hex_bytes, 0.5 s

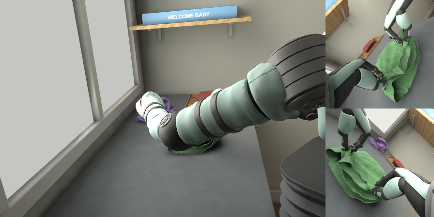R 134 455 984, -2 99 12, -15 -12 98, 1, tips 11 35 104, 19 45 106, 4 51 104. L -3 455 993, 6 99 11, -44 12 -89, 0, tips 14 -34 105, 18 -46 105, 3 -39 106. Base. Camera 1290, -3 32 95, 100 9 0

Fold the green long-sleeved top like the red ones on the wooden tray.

7D18916F373C77A7F2FFF8008008008008008008008008007EA7696F98C679180EFFF800800800800800800800800800800800800
